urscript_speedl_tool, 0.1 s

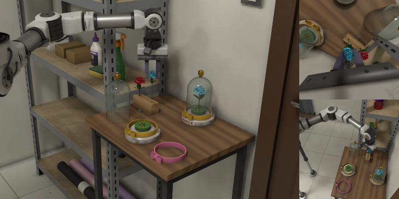R 17 532 1448, 0 99 11, -100 0 -1, 27. Base. Camera 1492, 1 40 92, 100 -1 0

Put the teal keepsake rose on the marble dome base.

speedl(in_tool([0.012, -0.003, -0.090, -0.10, 0.01, -0.87]), a=5)
rq_move(201)
set_base([0.000, 0.000, 0.00])
